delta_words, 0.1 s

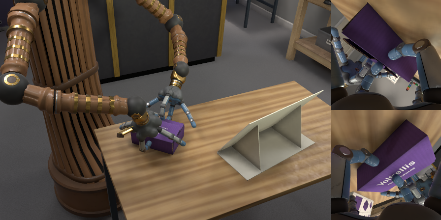R -60 944 1103, 18 88 44, 33 -47 82, 49, tips 0 -33 163, 146 0 157, 0 35 163, -145 0 157. L -13 951 1220, -31 55 -77, 21 83 51, 25, tips 0 21 163, 146 0 158, 0 -23 163, -146 0 157. Base. Camera 1010, 0 59 81, 100 0 0

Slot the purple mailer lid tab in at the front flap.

R left 1 down 4 near 3 tipaway 0 open 1t500500500i500500500m501500501r500500500 L down 8 away 1 tipaway 1 close 15t500500500i500500500m501514493r500500500 B500500500
